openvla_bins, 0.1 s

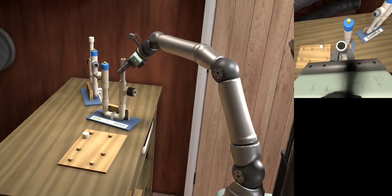R -118 -127 1541, -73 55 40, 20 -40 90, 20. Base. Camera 783, 4 -91 -40

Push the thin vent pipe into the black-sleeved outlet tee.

128 121 125 129 128 129 0 128 128 128
